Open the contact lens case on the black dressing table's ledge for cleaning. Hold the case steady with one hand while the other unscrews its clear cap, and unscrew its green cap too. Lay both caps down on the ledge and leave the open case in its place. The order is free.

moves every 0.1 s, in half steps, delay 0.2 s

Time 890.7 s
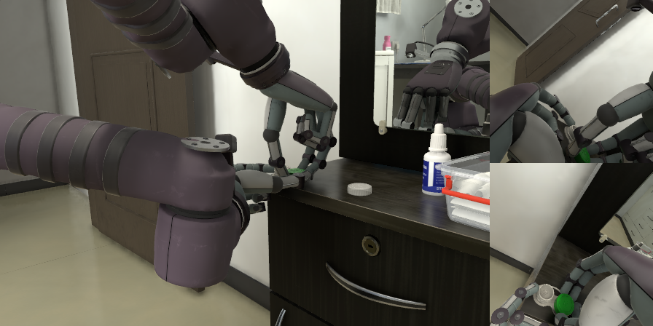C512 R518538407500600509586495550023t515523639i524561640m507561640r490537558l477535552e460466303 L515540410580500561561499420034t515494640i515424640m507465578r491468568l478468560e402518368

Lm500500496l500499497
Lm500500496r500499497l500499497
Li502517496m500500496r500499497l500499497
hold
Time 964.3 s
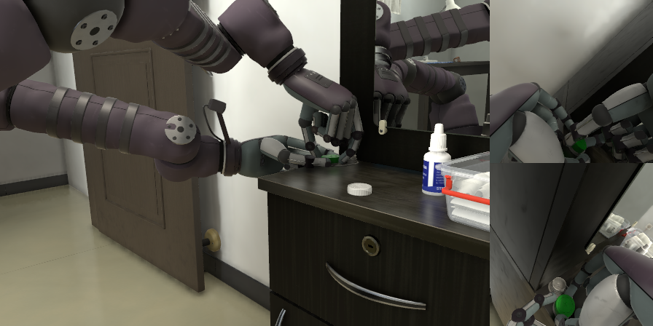C512 R535538431509598519590500457012t514522639i515561640m507537565r491536558l477536552e465484345 L534540432587513453453500412018t515482639i515434641m507465580r491468570l478468562e389510408

hold
hold
L497496500500502500500
hold
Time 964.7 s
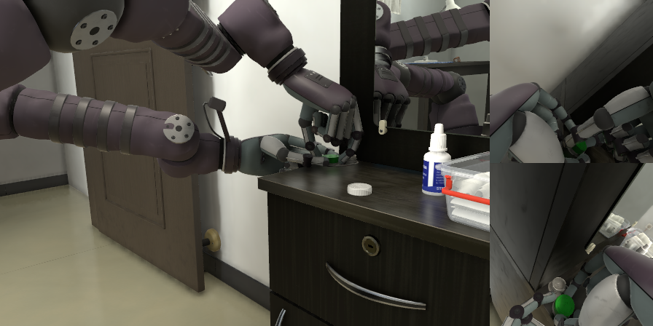C512 R535538431509598519590500457012t515522640i516560640m507537565r491536558l477536552e465484345 L534539432585513449448500414018t515482639i515434641m507465580r491468570l478468562e387514412

hold
hold
hold
Lt500495500i500505500
hold
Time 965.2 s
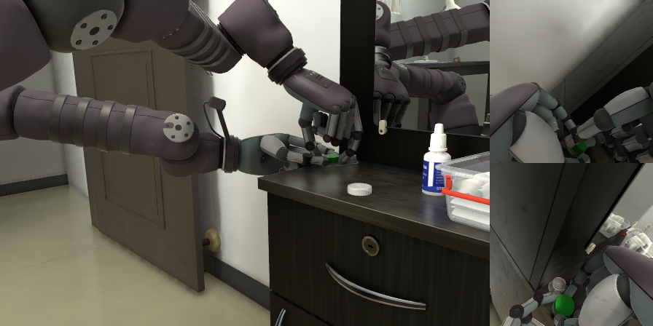C512 R535538431509598519590500457012t515522640i516560640m507537565r491536558l477536552e465484345 L534539432584513448448499415018t515482639i515434641m507465580r491468570l478468562e387514412

Lt500495500i500506500
Lt500501500i500502499
Lt500495499i501508497m500500499r500500499l500500499
Lt501488497i502514495m500500496r500500496l500500497
Lt501483496i502518494
Lm500500496r500500496l500499497
